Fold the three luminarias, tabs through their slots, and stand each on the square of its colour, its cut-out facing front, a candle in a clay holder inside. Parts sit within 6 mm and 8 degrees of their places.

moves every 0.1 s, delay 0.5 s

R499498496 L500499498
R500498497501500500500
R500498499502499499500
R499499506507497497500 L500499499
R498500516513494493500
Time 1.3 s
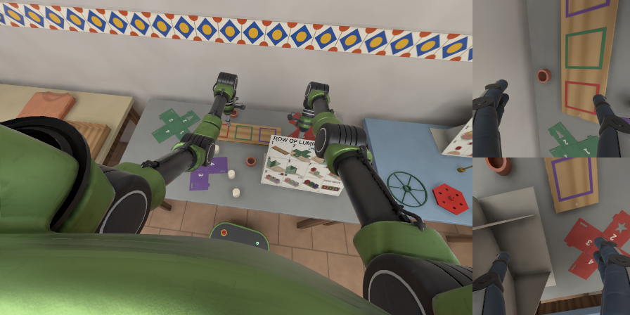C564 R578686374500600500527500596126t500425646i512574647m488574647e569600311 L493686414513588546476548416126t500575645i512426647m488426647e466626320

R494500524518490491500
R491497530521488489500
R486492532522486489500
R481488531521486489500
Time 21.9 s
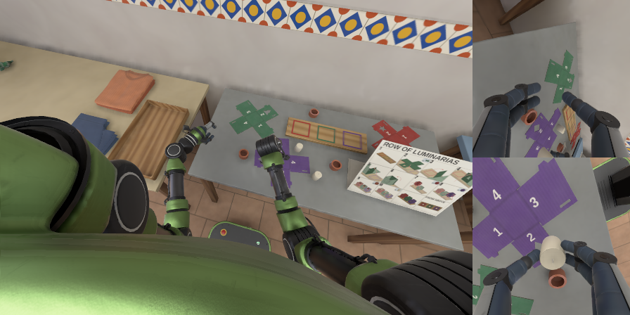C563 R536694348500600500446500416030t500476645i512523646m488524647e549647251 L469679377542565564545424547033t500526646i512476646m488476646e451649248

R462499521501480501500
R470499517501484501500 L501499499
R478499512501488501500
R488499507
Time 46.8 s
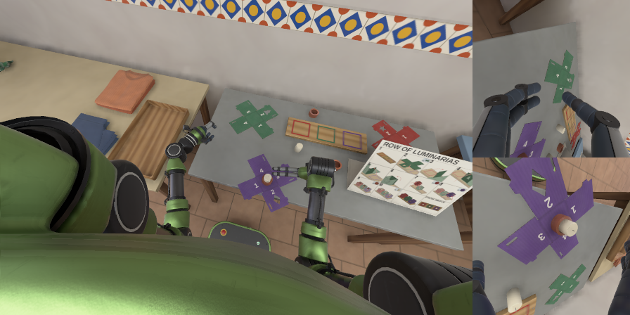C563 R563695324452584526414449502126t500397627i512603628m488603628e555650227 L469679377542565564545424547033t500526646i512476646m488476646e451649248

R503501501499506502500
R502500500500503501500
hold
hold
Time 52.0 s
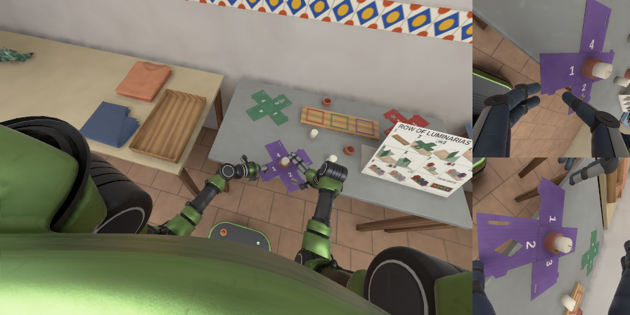C563 R573702331457570557458429557126t500397627i512603628m488603628e555650230 L530707331550585516581447526033t500526646i512476646m488476646e441649248

R499499500 L499500500
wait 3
Rt500501501i500499501m500499501
Rt500519515i500488510m500488510
Rt500551528i500459524m500459524
Rt500583526i500433527m500433527
Rt500604505i500425519m500425519
Rt500601477i500438506m500438506
hold
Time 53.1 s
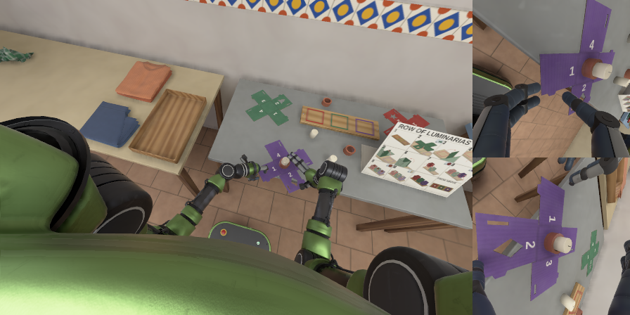C563 R573702332457570557458429557126t500400630i512601630m488601630e555650230 L530707331550585516581447526033t500526646i512476646m488476646e441649248

Ri500482498m500482498
Rt500520486
R499501499t500520486
R500506499t500516487i500486499m500487499
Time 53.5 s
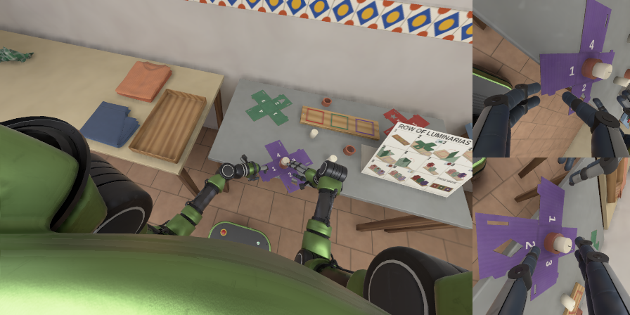C563 R573702332457570557458429557004t500506650i512527657m488527657e556650230 L530707331550585516581447526033t500526646i512476646m488476646e441649248

R500513499t500517486i500486499
R500523498500500499500t500516487i500488499m500488499
R500530498t500518485i500490499m500491499
R500533498t500520483i500487498m500492499
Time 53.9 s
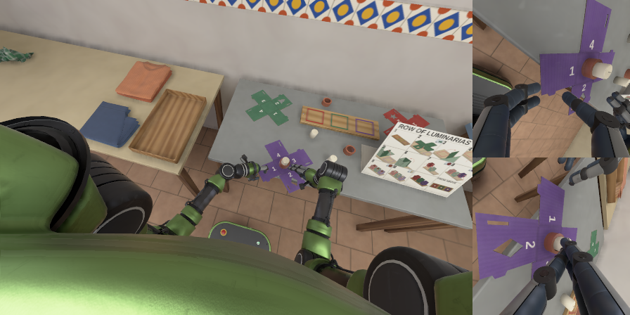C563 R573702332457570557458429557000t500522643i512524658m488524658e556650230 L530707331550585516581447526033t500526646i512476646m488476646e441649248

R501532499t500521482m500491499 L500500499
R501528499500499500500t500519484i500489499m500491499 L500507500
R500523499t500517485i500492499 L501516501
R500518499t500516486i500493499m500492499 L502527502
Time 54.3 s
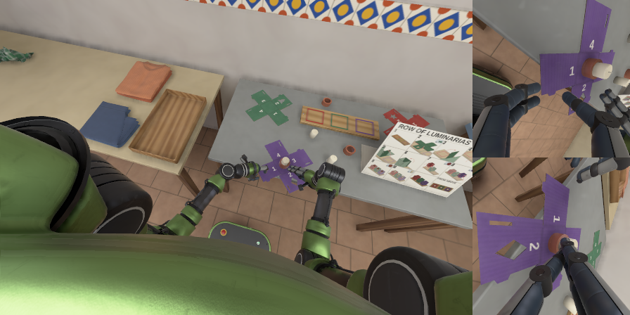C563 R573708331458571557457429557000t500520644i512523658m488524658e556650230 L530707331550585516581447526033t500526646i512476646m488476646e441649248

R500515499t500515486i500492499 L503533503500499500500
R500510499t500515486i500493499 L508530504
Rt500515486i500493499 L513521506
Rt500515486i500491499m500492499 L518510508
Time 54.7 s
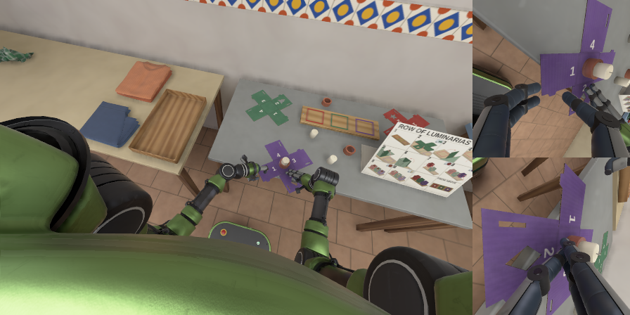C563 R573718331457571556457429556000t500520643i512523658m488524658e556650232 L530709331550585516581447526033t500526646i512476646m488476646e441649248

Ri500489499 L521501509t500499499
Ri500486499m500492499 L517490507499500503500t500495499i500502500m500502500
Ri500484498 L511480505498499507500t500497500i500503500m500503500
Ri500481497 L507472503496499511500t500495499i500504499m500504499
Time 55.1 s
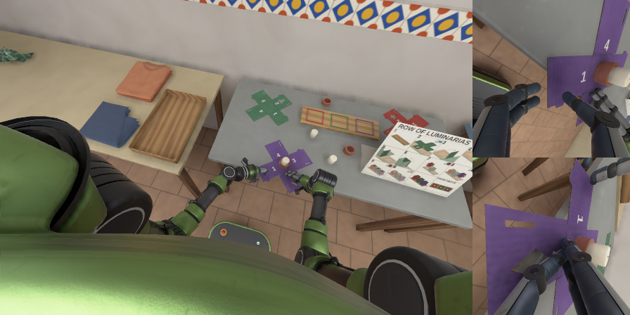C563 R574722332457570557457429555000t500520641i512525658m488524658e557650233 L533719333550585517580447527033t500526646i512476646m488476646e445650254

Rt500514488i500477496m500493500 L507469504495498513500t500488496i500510497m500510497
Ri500476495 L510469505495497514500t500481492i500515495m500515495
Ri500475495 L513471507495497514500
Ri500474495m500495500 L516473508495497514500t500489495i500510497m500510497
